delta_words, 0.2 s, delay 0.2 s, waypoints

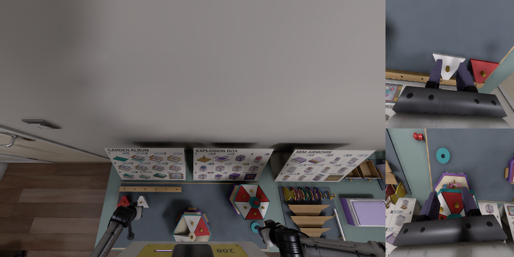R 336 780 -194, 0 100 0, -97 0 -25, 48. L -313 913 -138, 0 100 0, -100 0 1, 32. Base. Head 0 69. Camera 994, 0 93 36, 100 0 0

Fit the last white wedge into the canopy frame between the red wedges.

R right 0 cw 1 L down 3 tipaway 0 B500500500 E497500
